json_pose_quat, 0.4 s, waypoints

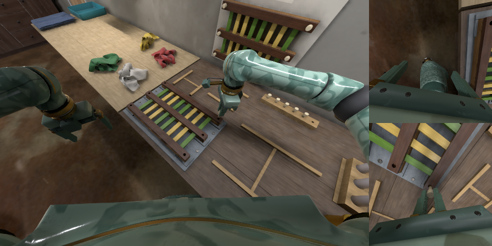R 473 -169 104, 1 0 -100, 100 0 1, 16. L 376 323 128, 0 0 -100, 39 -92 0, 110. Base. Camera 153 -2 518, 54 -2 -84, -3 -100 0
{"right": {"position": [0.473, -0.169, 0.104], "rotation": [0.003, 0.709, 0.706, 0.005], "gripper": 0.016}, "left": {"position": [0.376, 0.323, 0.128], "rotation": [0.001, -0.980, -0.200, -0.001], "gripper": 0.110}, "base": [0.000, 0.000, 0.000]}

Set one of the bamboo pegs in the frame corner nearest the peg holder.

{"right": {"position": [0.471, -0.170, 0.096], "rotation": [0.005, 0.708, 0.706, 0.001], "gripper": 0.000}}
